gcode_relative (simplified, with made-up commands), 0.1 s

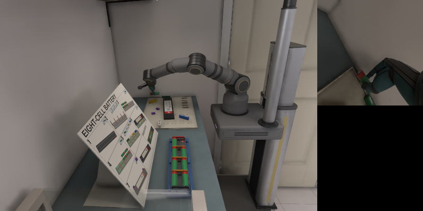R 537 -226 909, -20 -25 -95, 18 -96 21, 6, tips 12 25 105, 13 50 106, 6 37 58. Base. Camera 373 1068 1389, 10 -91 -41, -100 -8 -6

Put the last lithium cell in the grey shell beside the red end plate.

G91 G1 X0.0 Y0.0 Z0.0 A0.0 B0.0 C0.0 S0.0
M100 (middle) 0.0 0.1 -1.1
